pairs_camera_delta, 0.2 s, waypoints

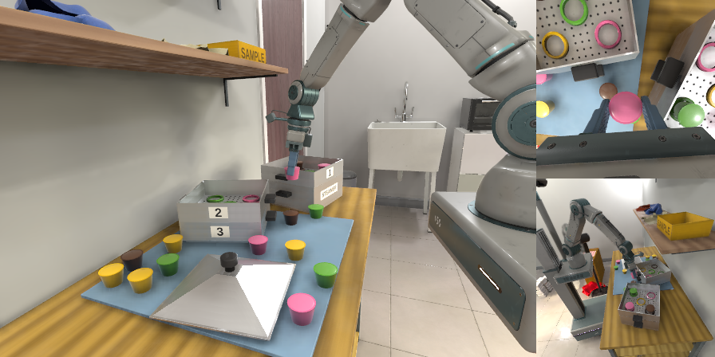R 72 -28 901, -12 95 29, 20 -26 94, 47. Camera 382, -4 -96 -27

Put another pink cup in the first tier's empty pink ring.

position x=-3 y=-36 z=+42 rotation rx=-0.1 ry=-2.9 rz=-0.8 grip=-2
